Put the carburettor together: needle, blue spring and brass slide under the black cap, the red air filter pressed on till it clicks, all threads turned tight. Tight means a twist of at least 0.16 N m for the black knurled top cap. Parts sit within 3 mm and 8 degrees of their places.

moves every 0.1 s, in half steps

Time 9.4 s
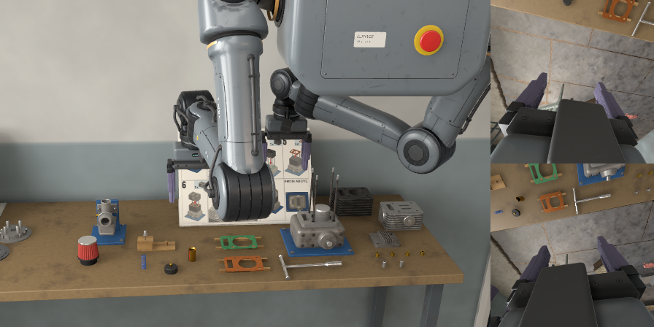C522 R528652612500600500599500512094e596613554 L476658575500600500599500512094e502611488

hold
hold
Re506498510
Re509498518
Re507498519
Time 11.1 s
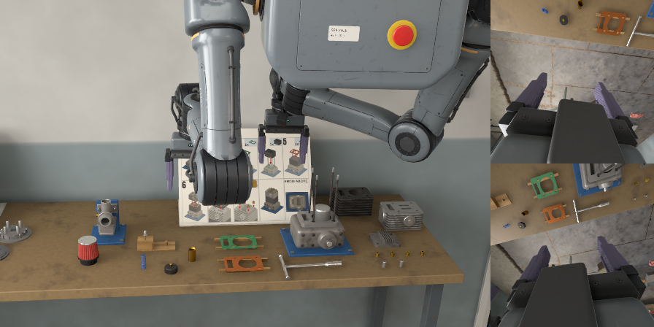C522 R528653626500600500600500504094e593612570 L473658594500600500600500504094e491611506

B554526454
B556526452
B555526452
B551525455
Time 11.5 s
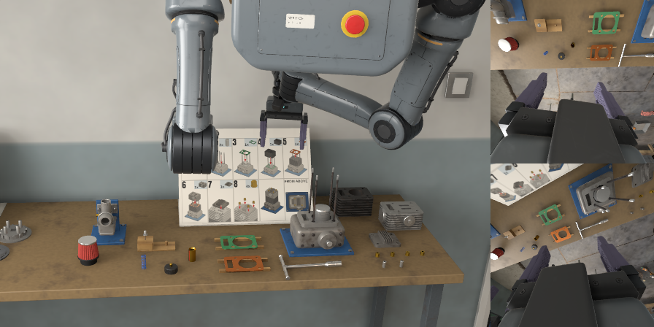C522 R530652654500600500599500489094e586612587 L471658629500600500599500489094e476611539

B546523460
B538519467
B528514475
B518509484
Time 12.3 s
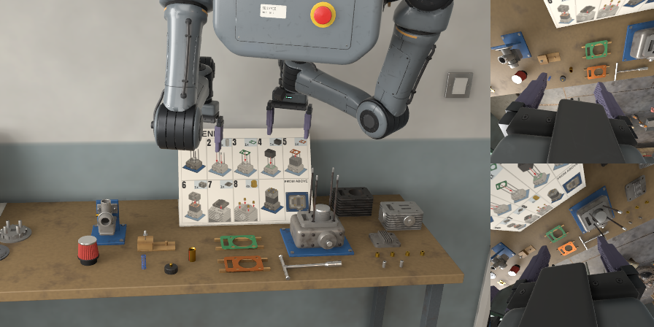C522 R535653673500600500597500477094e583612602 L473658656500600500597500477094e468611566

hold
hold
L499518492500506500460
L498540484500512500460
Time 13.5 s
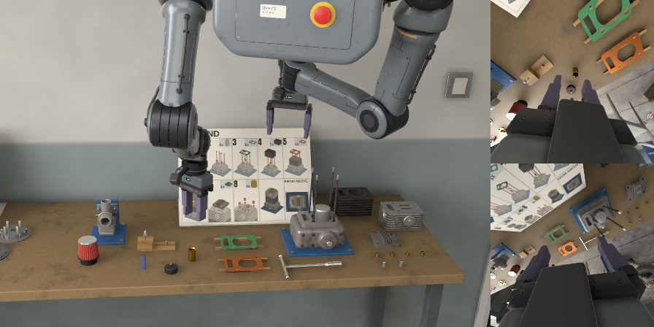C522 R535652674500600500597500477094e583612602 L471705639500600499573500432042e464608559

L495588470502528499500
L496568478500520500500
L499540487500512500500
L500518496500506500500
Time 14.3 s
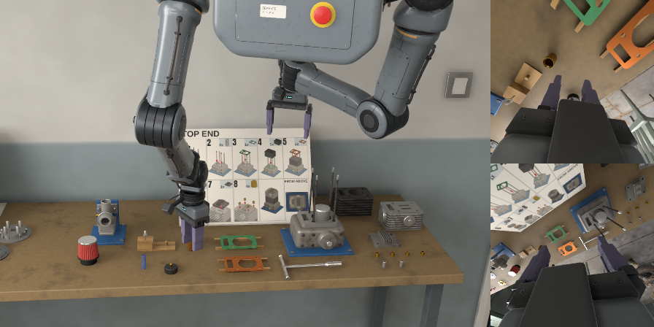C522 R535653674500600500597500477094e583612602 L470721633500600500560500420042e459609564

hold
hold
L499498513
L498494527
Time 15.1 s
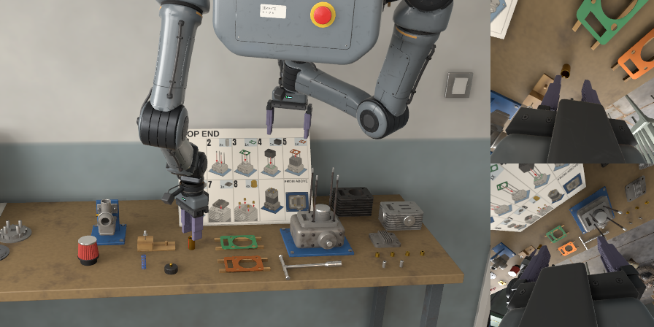C522 R535653674500600500597500477094e583612602 L469719645500600500559500420042e460613572

L497508525
L499506509
hold
hold
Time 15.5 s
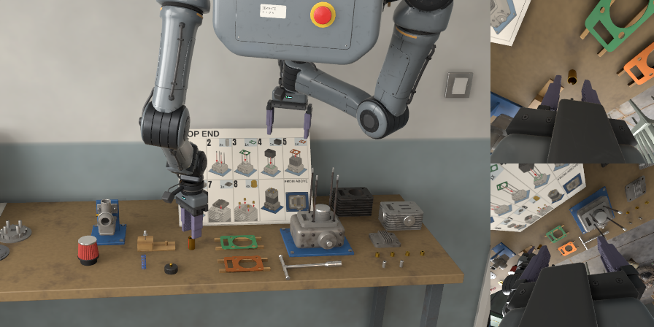C522 R535653674500600500597500477094e583612602 L468721649500600500560500420042e460614576

hold
L500502500
hold
L500500500
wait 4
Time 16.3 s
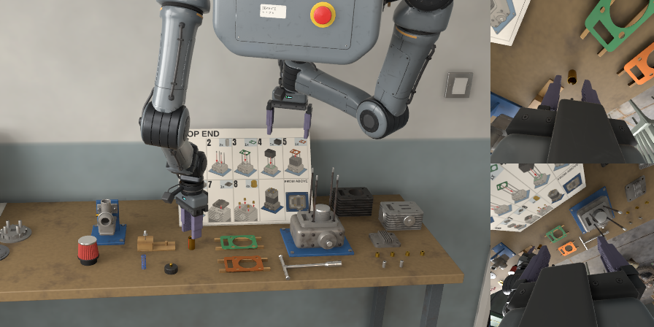C522 R535653674500600500597500477094e583612602 L468721649500600500560500420042e460614576

L499512498
L499524498500500500460
L500522500500500500460
L501514502500500500460
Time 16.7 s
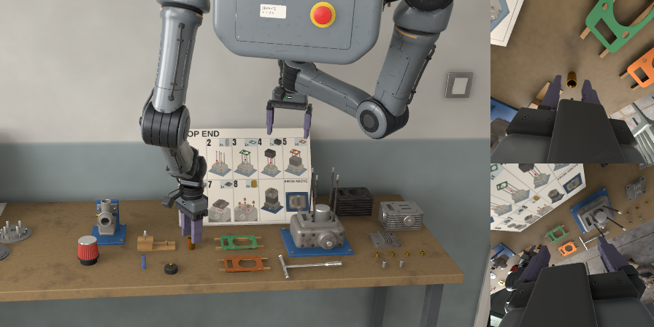C522 R535653674500600500597500477094e583612602 L468725649500600500560500420042e460614578

L500508500
L500502500500500500466
hold
hold
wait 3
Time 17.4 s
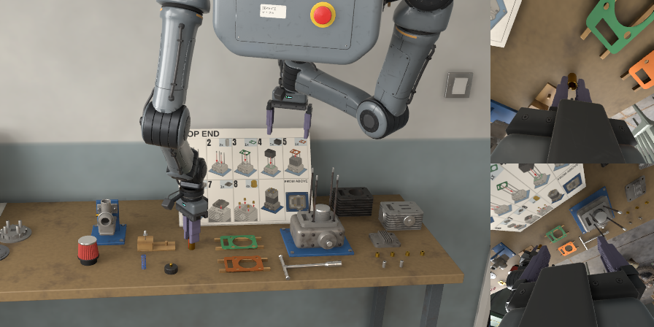C522 R535653674500600500597500477094e583612602 L468726649500600500560500420019e460615579

L496488500500486500500
L487476501500468500500
L467466504500446500500
L445458508500426500500e555498481
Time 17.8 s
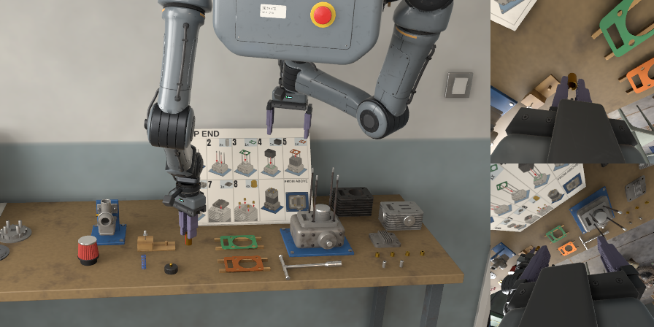C522 R535653674500600500597500477094e583612602 L465721649500600500577500437019e464614575

L433452511500416500500e563500491
L432452512501410502500e561500502
L429452510499408503500
L430452508498410501500e539504523
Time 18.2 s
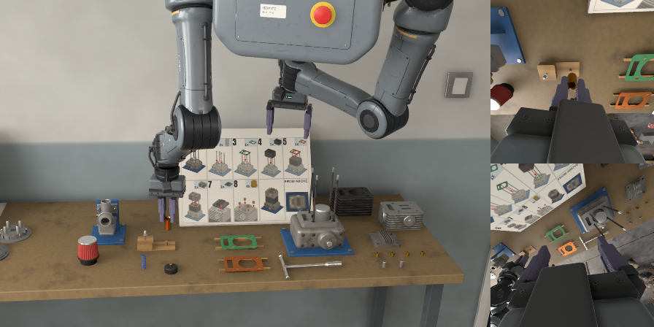C522 R535652674500600500597500477094e583612602 L449710651500600500600500500019e478614576

L429452510500410500500e520506524
L427454511500410500500e505506528
L425454512498410501500e503508535
L425456512499410503500
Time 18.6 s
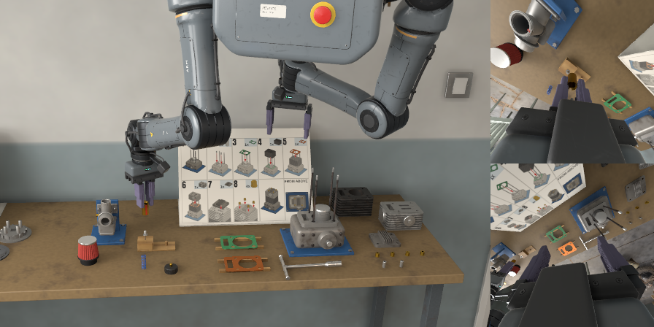C522 R535652674500600500597500477094e583612602 L435701653500600500582500558019e481616582

L427458511501410502500
L425460510500410500500
L423466511498412501500
L425474512498416501500
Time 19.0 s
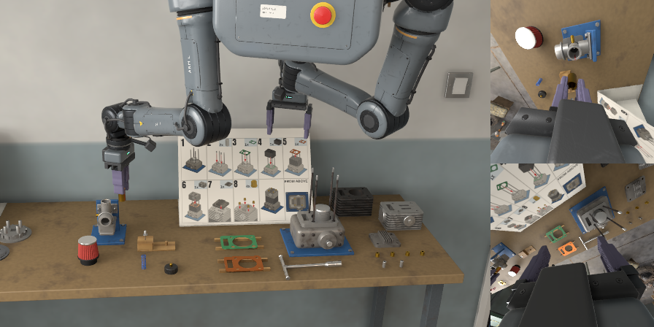C522 R535652674500600500597500477094e583612602 L416691656500600500516500599019e479617594

L439492509500430500500
L457508506500448500500
L480514504499468503500
L494510500499486503500
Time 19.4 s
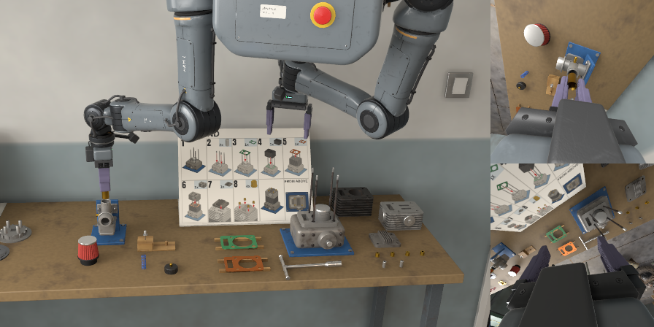C522 R535652674500600500597500477094e583612602 L407691657500600500474500597019e474618601

L500504500500496500500
L498500501
hold
hold
hold
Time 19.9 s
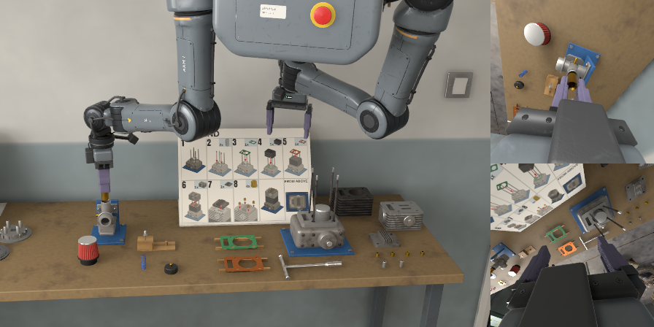C522 R535653674500600500597500477094e583612602 L406692657500600500473500596019e474618602

L499502503
L499506503501502502500
L499508503
L500512500500502500500
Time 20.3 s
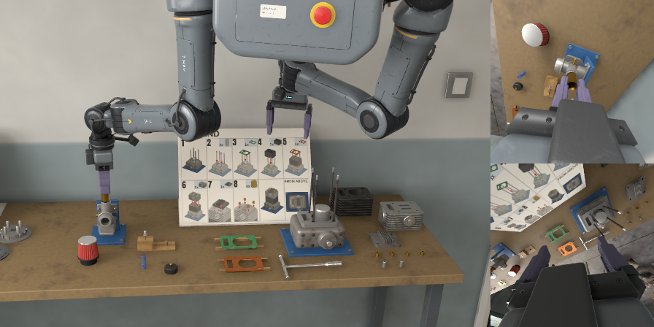C522 R535653674500600500597500477094e583612602 L406693657499600500474500596019e474618602

L500514500
L500516500
L498520501
L498520501
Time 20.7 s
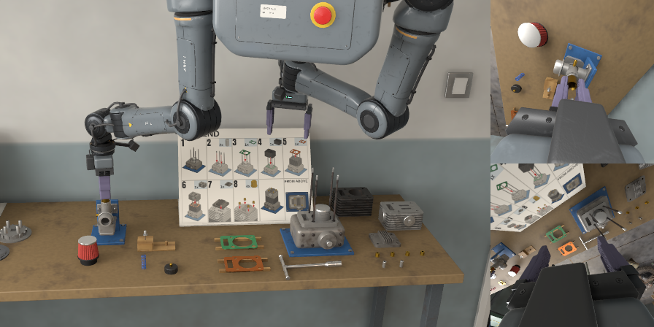C522 R535653674500600500597500477094e583612602 L406698657500600500474500597019e474618604

L498516501
L498514501
hold
hold
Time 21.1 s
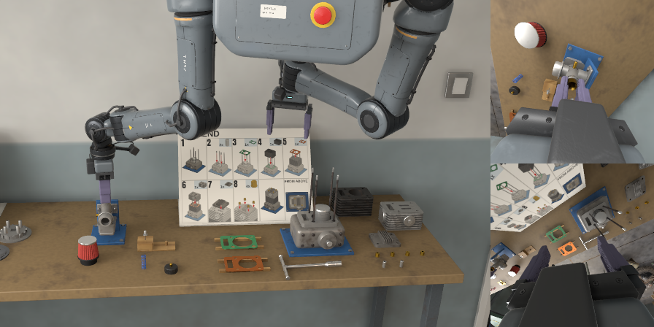C522 R535653674500600500597500477094e583612602 L406700657500600500474500597019e474618605

hold
L498500501500500500511
hold
hold
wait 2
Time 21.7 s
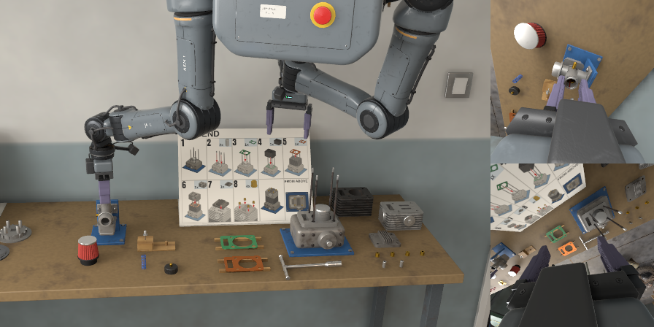C522 R535653674500600500597500477094e583612602 L406700657500600500474500597030e474618605

L502500499
hold
hold
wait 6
Le493500483
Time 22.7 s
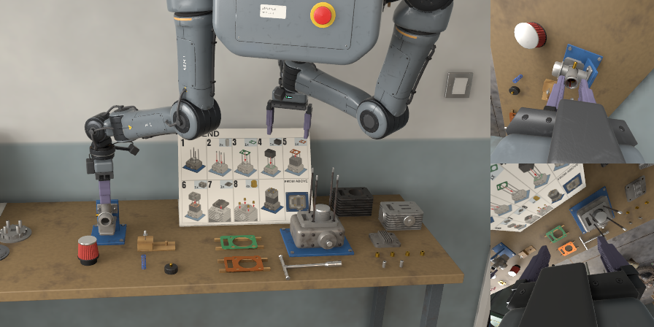C522 R535653674500600500597500477094e583612602 L406700657500600500474500597030e474618605

Le488500475
L499500496e487500477
Le488500481
L504496499502504499500e491500482
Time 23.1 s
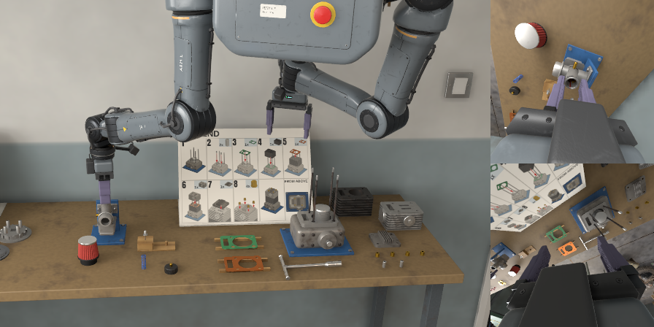C522 R535653674500600500597500477094e583612602 L406700657500600499474500597030e471618600

L511486496502516499500
L529484491500534500500
L567504480500558500500
L595530469499576498500
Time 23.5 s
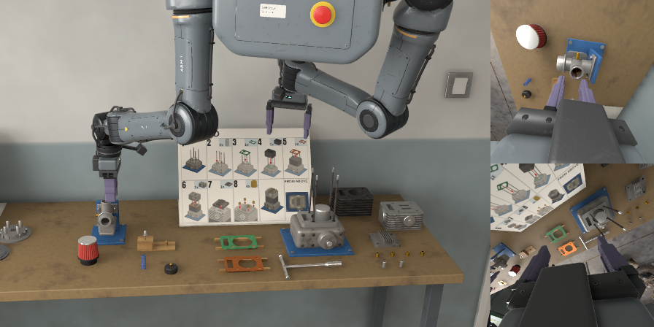C522 R534652674500600500597500477094e583612602 L414698655499600500501500600030e474617592

L605552466499584498500
L590560471502582499500
L563562480502568499500
L536556488499550498500
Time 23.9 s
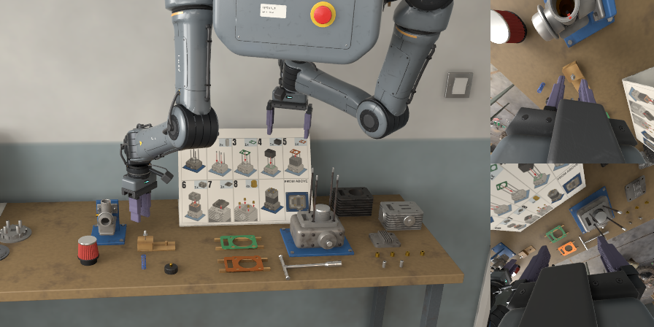C522 R535653673500600500597500477094e583612602 L434711649500600500557500582030e473615579

L514536497499528498500
L504516499502512499500
hold
hold
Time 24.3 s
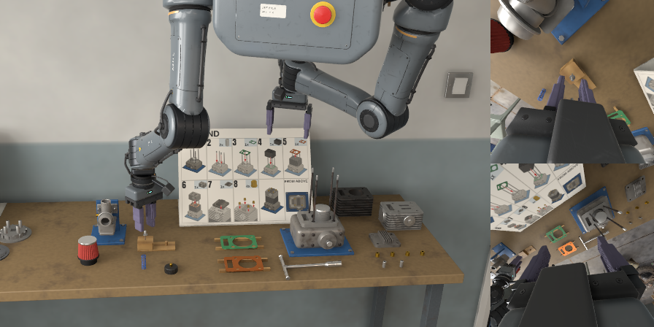C522 R535653674500600500597500477094e583612602 L436716648500600500568500573030e470615579

L499500503500500500500
hold
hold
hold
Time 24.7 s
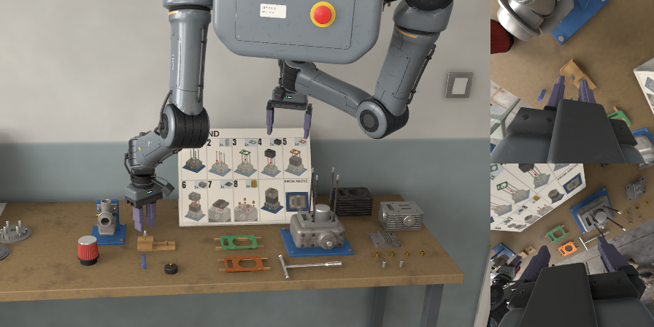C522 R535653674500600500597500477094e583612602 L435716648500600500568500573030e470615579

L500512500
L499524503498500501470
L499522503
L500512500
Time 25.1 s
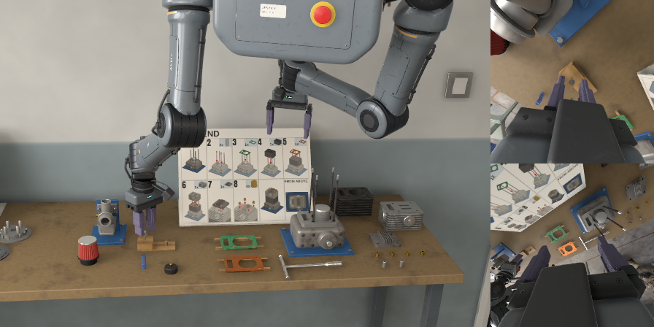C522 R535652674500600500597500477094e583612602 L435720649500600499568501573030e468616581

L499506498
hold
hold
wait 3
L501482502
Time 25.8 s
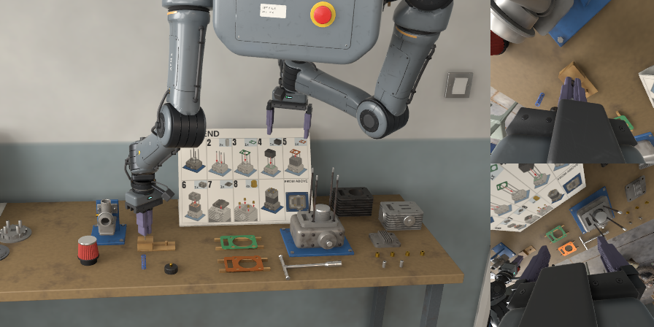C522 R535653674500600500597500477094e583612602 L435721648500600499568501573006e468616581

L499460503
L489436504
L472416506502500499500
L446412517
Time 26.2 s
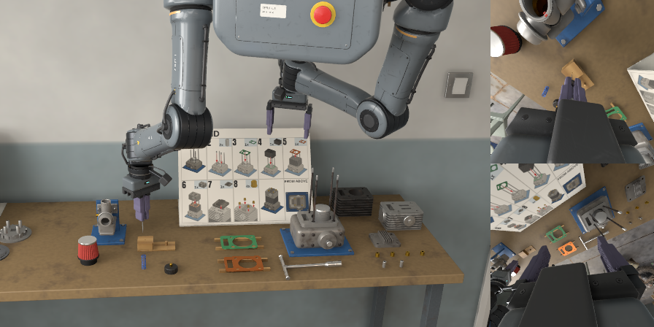C522 R535653674500600500597500477094e583612602 L432707649500600500569500573006e472615578

L426420525
L415426529
L416434526
L427454522
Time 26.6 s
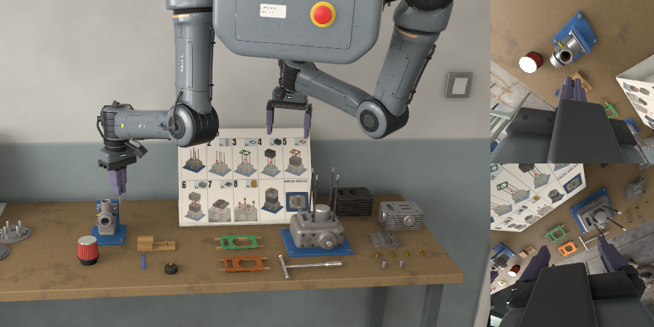C522 R535653674500600500597500477094e583612602 L415690655500600501569499573006e473617591

L441476519
L465496509
L488506502
hold
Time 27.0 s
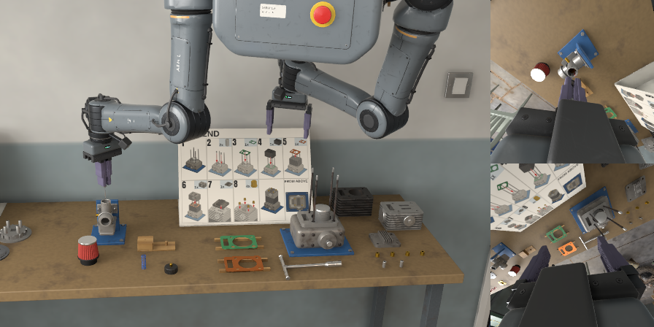C522 R535653674500600500597500477094e583612602 L406688657500600500569500573006e468618597

hold
hold
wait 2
L500504500
L498508501
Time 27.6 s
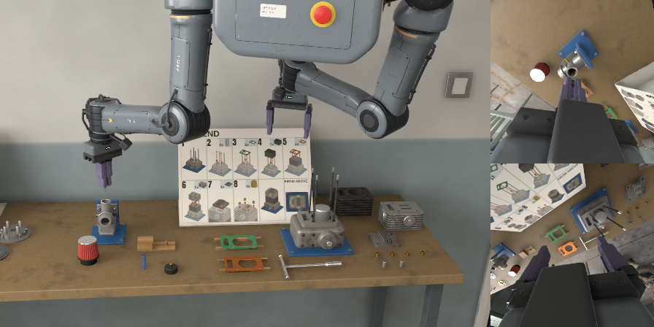C522 R535653674500600500597500477094e583612602 L407688657500600500569500573006e468618596

L498516501
L500524500
L500528500
L500530500
